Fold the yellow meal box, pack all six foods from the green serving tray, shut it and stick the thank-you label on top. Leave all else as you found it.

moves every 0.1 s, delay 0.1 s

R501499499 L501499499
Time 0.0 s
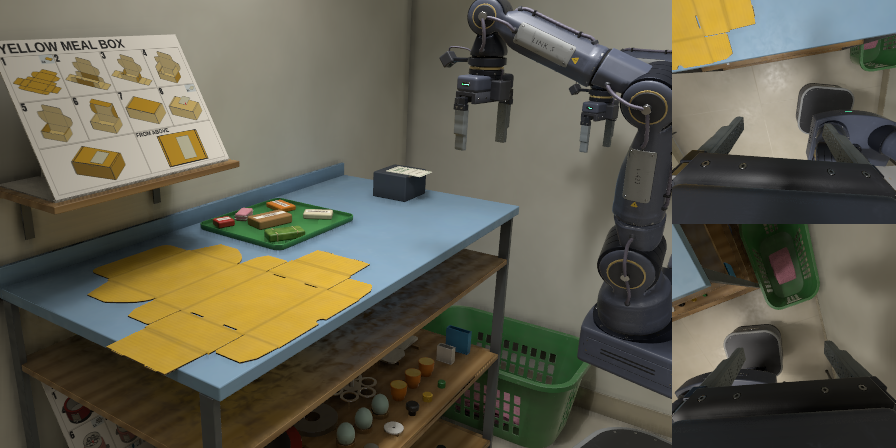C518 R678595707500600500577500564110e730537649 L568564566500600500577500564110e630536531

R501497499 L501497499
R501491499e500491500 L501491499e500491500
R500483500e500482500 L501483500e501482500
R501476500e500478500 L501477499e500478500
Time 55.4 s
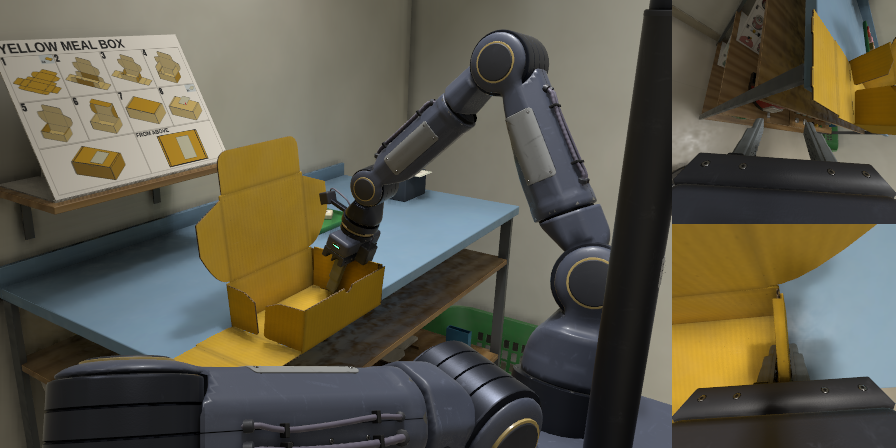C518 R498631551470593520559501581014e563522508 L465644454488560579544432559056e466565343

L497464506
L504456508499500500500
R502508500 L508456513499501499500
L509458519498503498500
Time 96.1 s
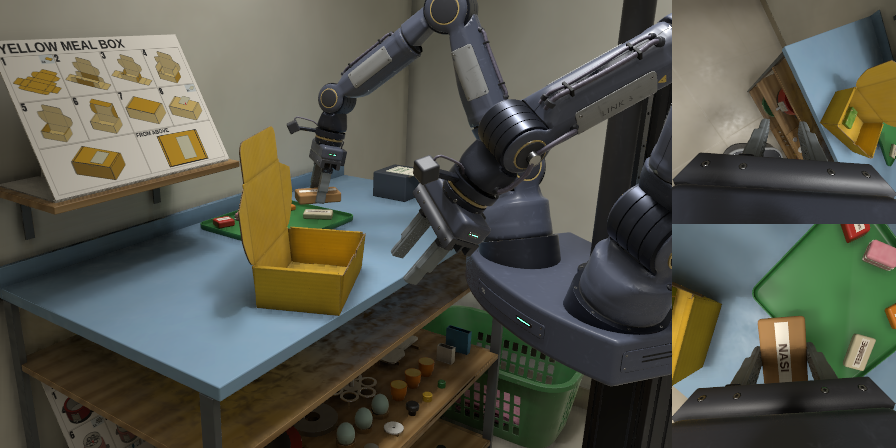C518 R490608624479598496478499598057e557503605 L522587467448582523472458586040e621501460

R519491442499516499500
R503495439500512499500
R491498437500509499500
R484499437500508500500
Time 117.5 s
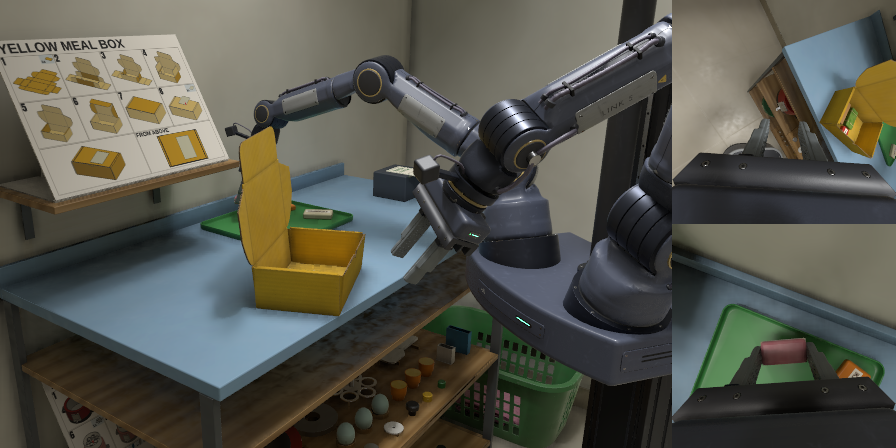C518 R440619665466594506518501598059e523539622 L522587467448582523472458586040e621501460

hold
hold
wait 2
R521495486
R541491473500500499500
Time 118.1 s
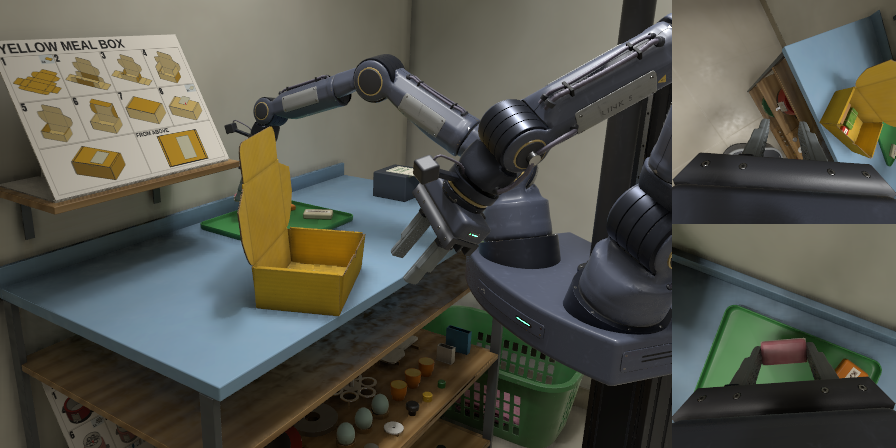C518 R441618664466594506518501598059e523538622 L522587467448582523472458586040e621501460

R552486465
R555488462
R557488460500501499500
R559488459
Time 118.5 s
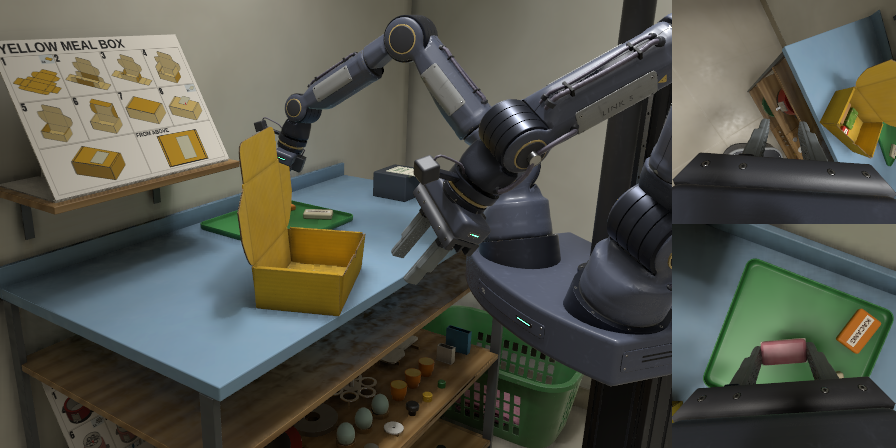C518 R463614648466594506518500598059e538517615 L522587467448582523472458586040e621501460

R560488459
R559488460500500498500
R559488459
R559489458499501499500
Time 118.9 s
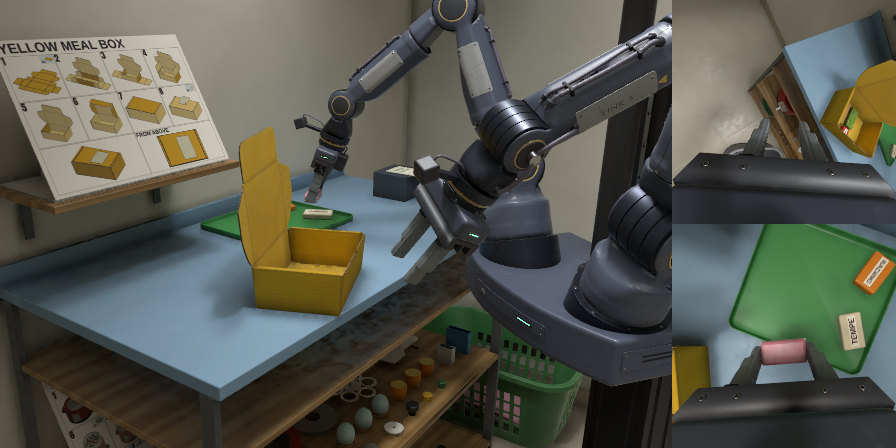C518 R489608630467594507518500598059e561503610 L522587467448582523472458586040e621501460

R551490454499501499500
R539491447
R523494441
R506497438500501499500
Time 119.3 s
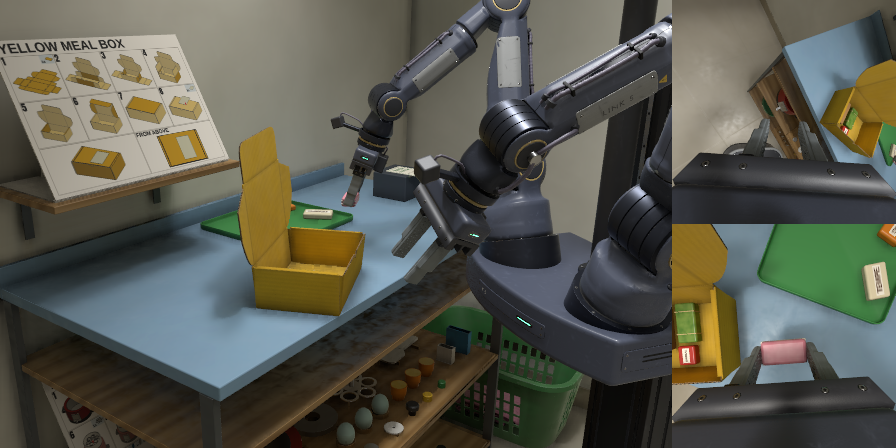C518 R508605608468595506519500598059e586501617 L522587467448582523472458586040e620501460

R494499436
R488500437
R486500437
R485500436
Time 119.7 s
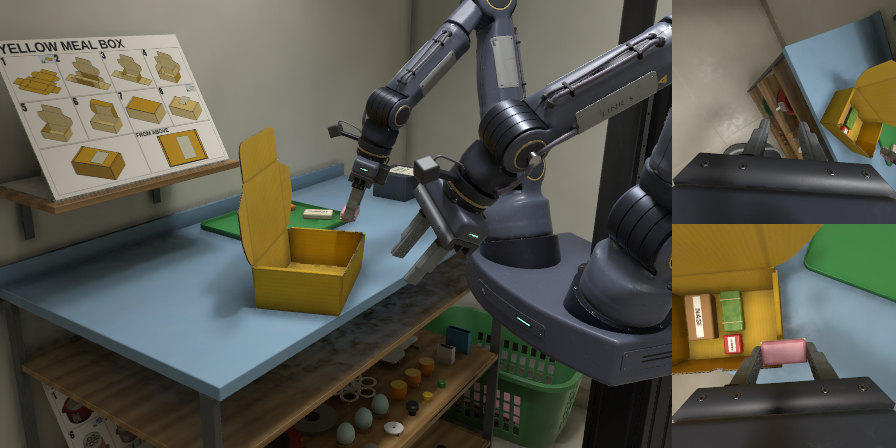C518 R505605581469595507520500598059e576500612 L522587467448582523472458586040e620501460

R485500435
R486500436
R487505441499500500500
R489513448
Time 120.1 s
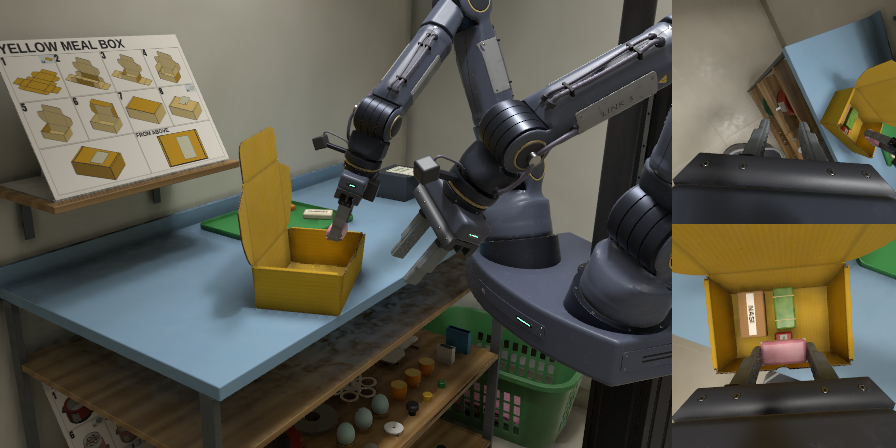C518 R499605553469595507520500598059e560500596 L522587467448582523472458586040e621501460

R492524464
R496535484
R499538498
R501534502
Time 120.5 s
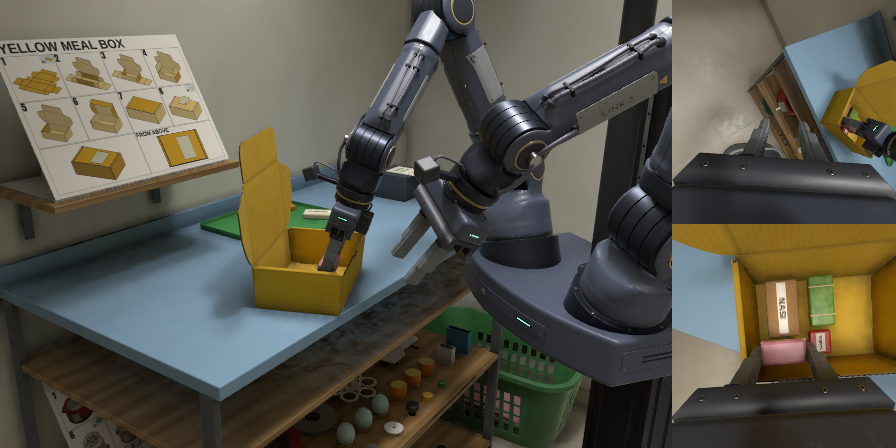C518 R496618539470595506520500598059e549505579 L522587467448582523472458586040e621501460

R501527501500500500500
R501523501
R500516501
R501507501
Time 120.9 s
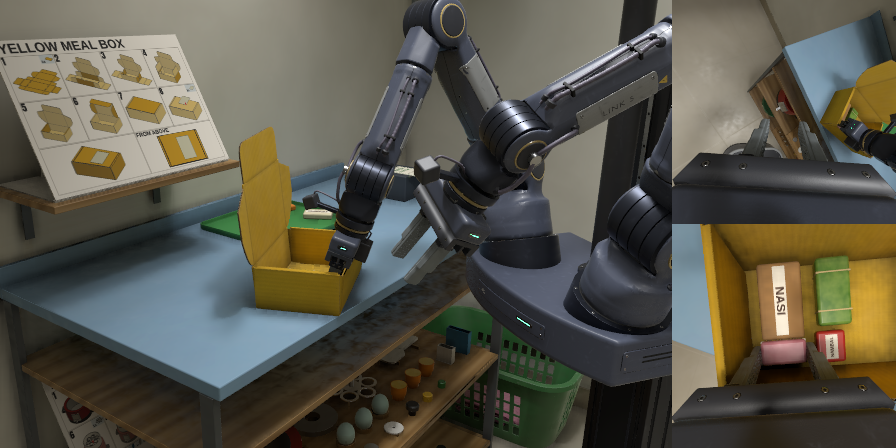C518 R496630540470595507520500598059e544509570 L522587467448582523472458586040e621501460

R501501501
hold
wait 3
R500500502
hold
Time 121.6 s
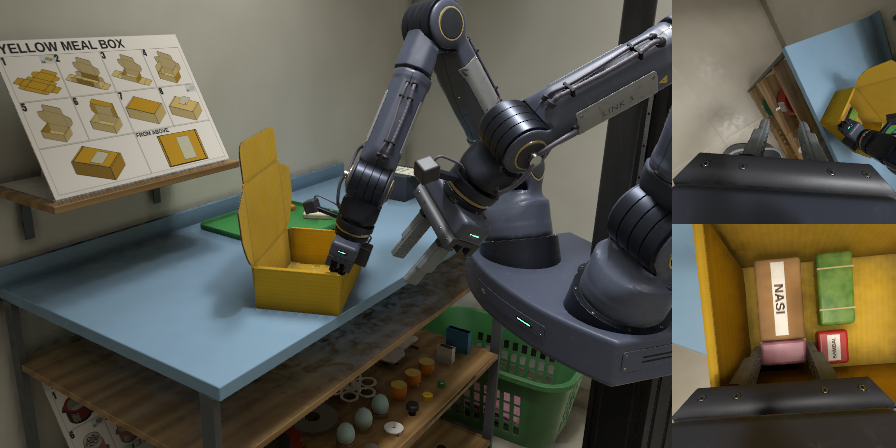C518 R496631540470595506520500598059e543510568 L522587467448582523472458586040e621501460

hold
hold
R501500501500500500514
R501500501500500500508
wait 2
